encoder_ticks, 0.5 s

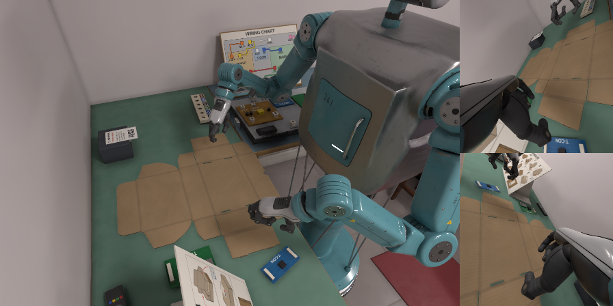R joints 5 26 3 128 47 -87 -17, 398 -234 123, 2 4 -100, 78 62 4, 32, tips 16 14 111, 16 79 109, 6 44 74. L joints 12 21 -14 127 36 -87 -11, 406 147 116, 1 -4 -100, -74 67 -4, 32, tips 16 -14 110, 16 -79 109, 6 -44 74. Torso joints 329. Base. Camera 662 467 728, -29 -68 -67, -92 39 1
2110,2345,2078,3507,2577,1056,1853,32,16,14,111,16,79,109,6,44,74,2187,2284,1893,3492,2461,1061,1928,32,16,-14,110,16,-79,109,6,-44,74,329,0,0,2048

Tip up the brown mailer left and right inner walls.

2177,2473,2100,3138,2927,1049,1281,30,16,15,108,16,78,108,6,44,75,2320,2320,1817,3191,2764,1119,1476,31,16,-15,107,16,-79,108,6,-44,75,330,0,0,2048
